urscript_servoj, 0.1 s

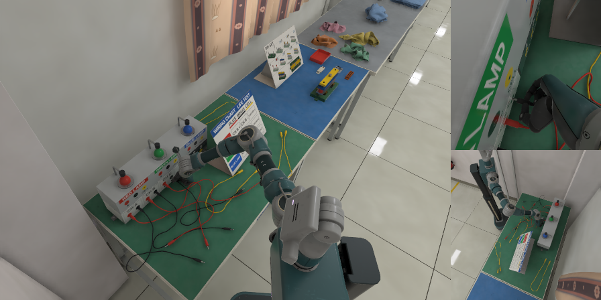R joints 79 74 -113 80 -108 48 -18, 512 -528 32, 63 17 -76, -52 -63 -57, 0, tips 17 35 106, 19 56 108, 6 45 62, -10 43 56, -22 42 51. Torso joints 747. Base. Camera 271 285 1249, 0 -65 -76, -100 -6 5
servoj([1.3702, 1.2889, -1.9775, 1.3984, -1.8906, 0.8373, -0.3094])
rq_move(254)
set_thumb([0.017, 0.035, 0.106])
set_index([0.019, 0.056, 0.108])
set_middle([0.006, 0.045, 0.062])
set_ring([-0.010, 0.043, 0.056])
set_little([-0.022, 0.042, 0.051])
set_torso([0.747])
set_base([0.000, 0.000, 0.0000])

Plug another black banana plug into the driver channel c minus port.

servoj([1.3678, 1.2690, -1.9708, 1.3560, -1.8621, 0.8347, -0.3424])
rq_move(255)
set_thumb([0.019, 0.048, 0.099])
set_index([0.022, 0.043, 0.100])
set_middle([0.006, 0.045, 0.063])
set_little([-0.021, 0.041, 0.051])
set_base([0.000, 0.000, -0.0002])
